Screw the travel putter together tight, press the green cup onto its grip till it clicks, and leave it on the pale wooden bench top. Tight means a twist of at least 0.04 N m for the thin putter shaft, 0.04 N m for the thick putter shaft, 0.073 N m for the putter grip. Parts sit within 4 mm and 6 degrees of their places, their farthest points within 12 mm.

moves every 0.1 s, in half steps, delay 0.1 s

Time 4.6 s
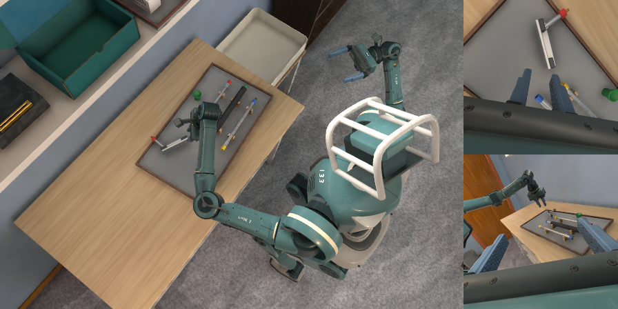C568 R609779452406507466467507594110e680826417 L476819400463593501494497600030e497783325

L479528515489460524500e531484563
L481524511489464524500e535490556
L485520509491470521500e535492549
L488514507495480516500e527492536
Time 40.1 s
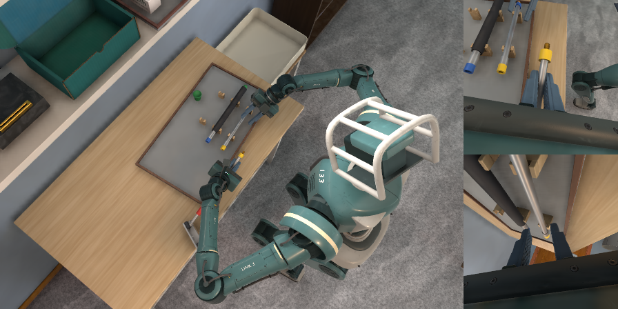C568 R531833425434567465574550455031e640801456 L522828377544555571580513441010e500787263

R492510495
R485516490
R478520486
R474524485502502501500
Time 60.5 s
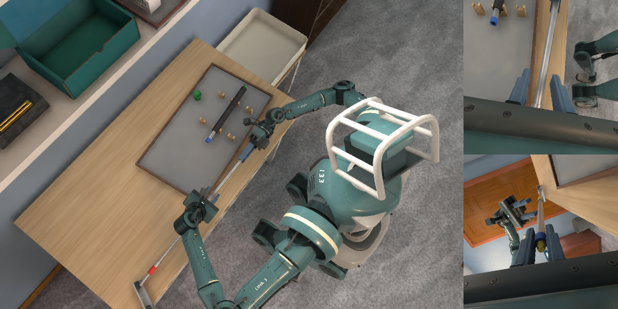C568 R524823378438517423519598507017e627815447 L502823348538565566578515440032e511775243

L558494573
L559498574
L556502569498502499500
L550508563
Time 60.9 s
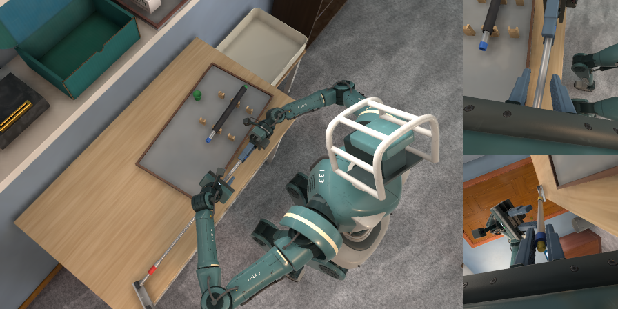C568 R524823378438517423519598507017e627815447 L515822365539565565578514439032e504780252

L538514548
L524518532
L513516520
L509512513
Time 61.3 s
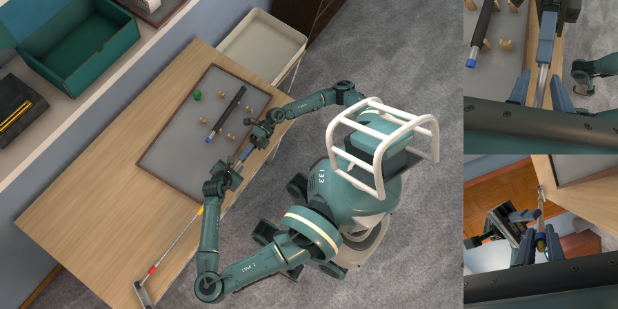C568 R524823378438517423519598507017e627815447 L523826374540566564578513439032e499785263

L503508507
hold
L500500500
L500500500500500500468
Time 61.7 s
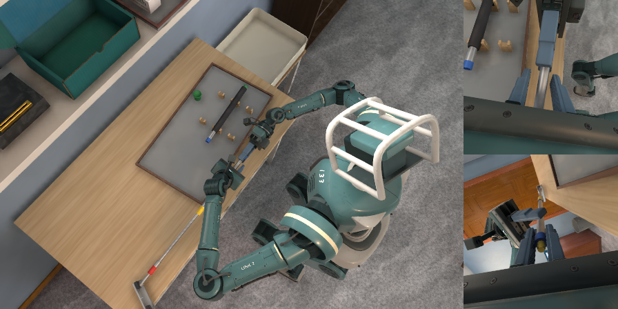C568 R524823378438517423519598507017e627815447 L524827375540566564578513439032e499786265

L500500500
hold
hold
hold
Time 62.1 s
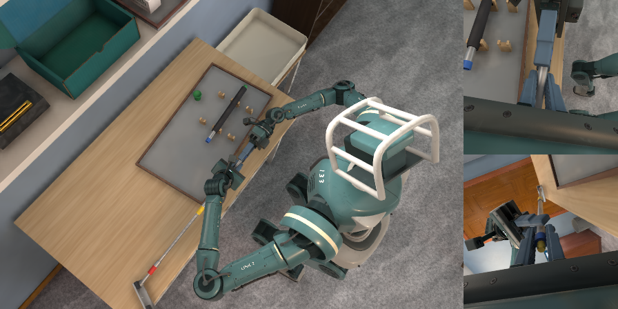C568 R524823379438517423519598507017e627815447 L524827375540566564578513439013e499786265

hold
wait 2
R501500498500500500514
hold
hold
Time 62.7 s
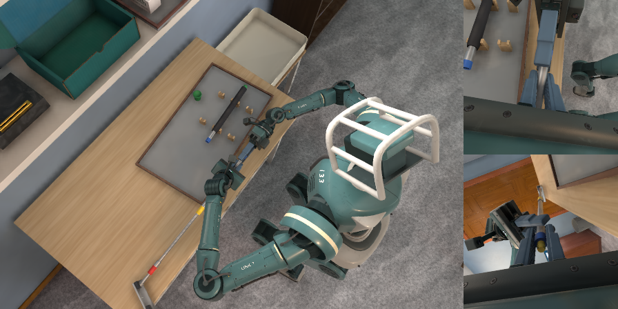C568 R524823378438517423519598507021e627815447 L524827375539565565578513439012e499786265

hold
R500500507
R500500514
R499500528
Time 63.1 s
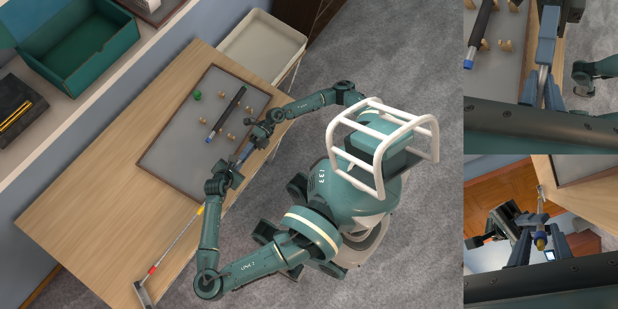C568 R524823379438517423519598507031e627815447 L524827375539565565578513439012e499786265

R495498544502500501500
R494500558512498508508
R492502564522496517500
R489506569537492528500
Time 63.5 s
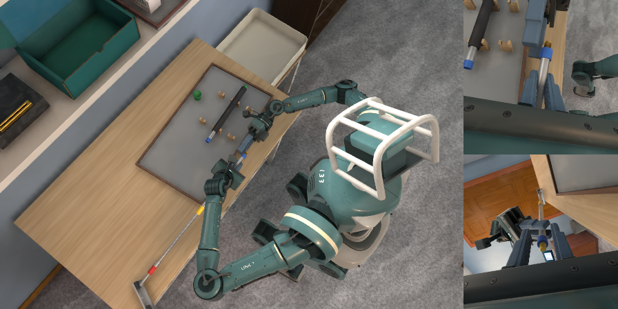C568 R523823388438519424516598511036e629814448 L524827376539565565578513439012e499786265

R487510565551488540500
R486512562559484545500
R486516562562482547500
R485516564565478547500
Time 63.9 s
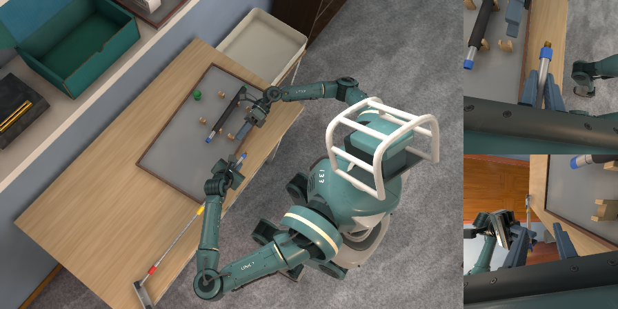C568 R521825403438529427488588546039e629812449 L524827375539565565578513439012e499786265

R486516562567474548500
R484516561565472547500
R485518560565470544500
R486516555566468542500
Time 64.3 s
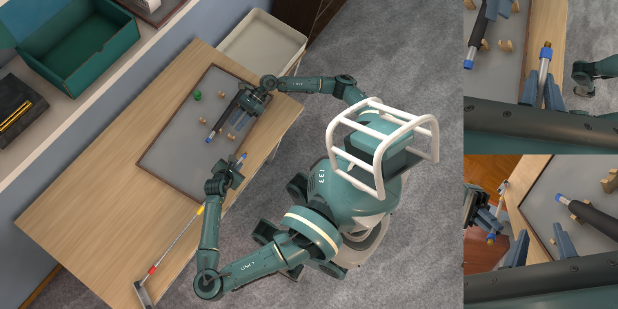C568 R518828417439543433451546574039e625809450 L524827375539565565578513439012e499786265

R485516550564466541500
R484516544559464538500
R483516537553466532500
R487512525543474525500
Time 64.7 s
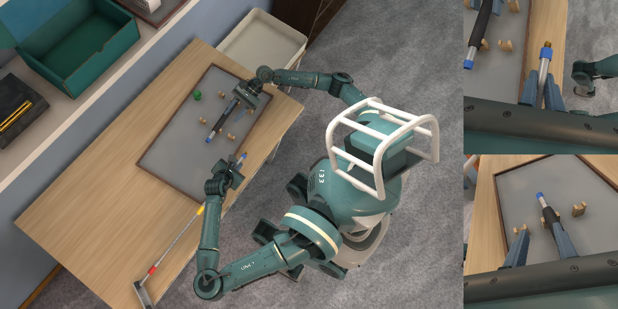C568 R515832428440555441426491567039e621807451 L524827376539565565578513439012e499786265

R490508515528482516500
R495504508516490508500
hold
R500500500
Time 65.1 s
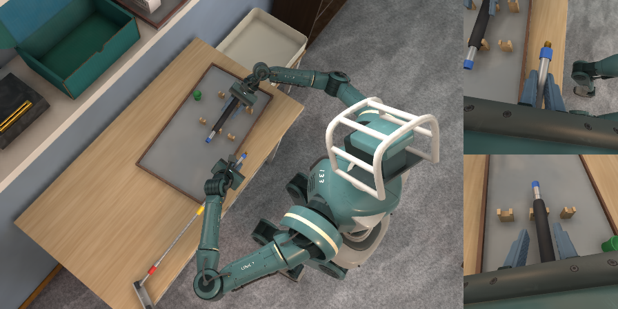C568 R512834432441561446420466549039e618805451 L524827376539565565578513439012e499786265

hold
hold
R497506501
R494514498
R489520495
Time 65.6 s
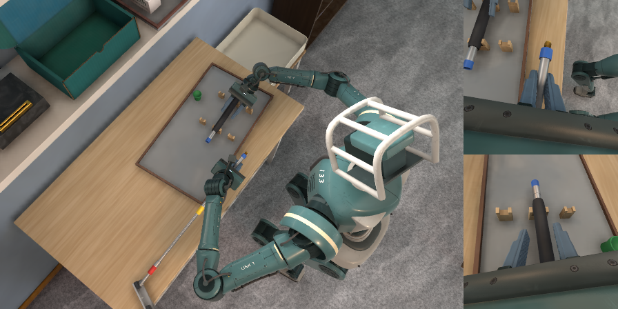C568 R512835432441561447420466549039e618805451 L524827375539565565578513439012e499786265

R484526492499502502500
R481528488
R481526485
R483518486
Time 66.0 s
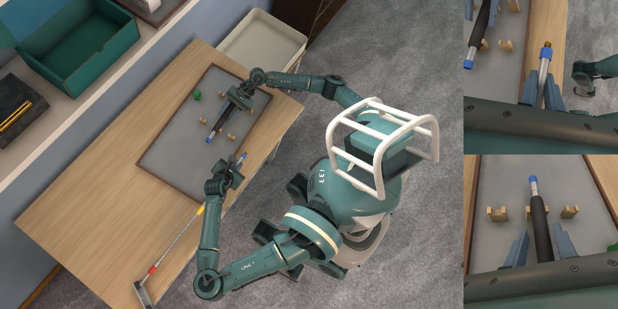C568 R508840430440560447421466550039e615808448 L524827376539565565578513439012e499786265

R487514487
R491510492
R494506494
R497502498
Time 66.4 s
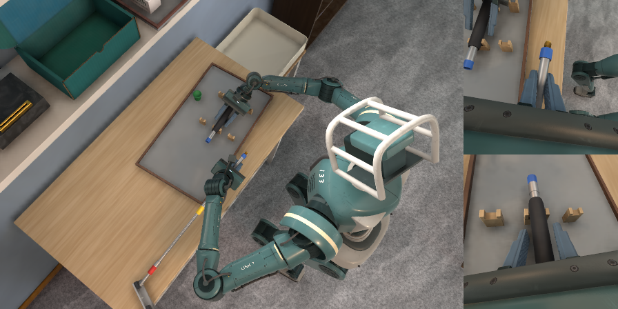C568 R506843428440560447421466550039e612809446 L524827376539565565578513439012e499786265

hold
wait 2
R500500500500500500461
hold
hold
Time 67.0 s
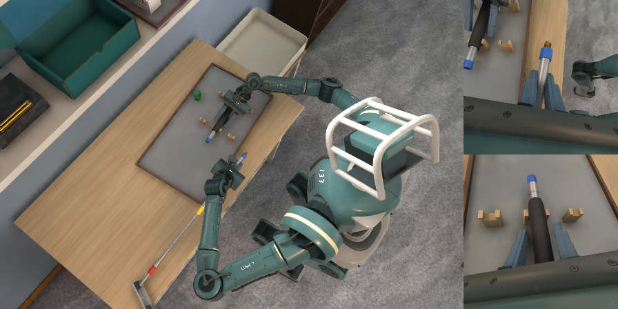C568 R505843428440560447421466550036e612809446 L524827375539565565578513439012e499786265

hold
hold
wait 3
R500494500
R500486500
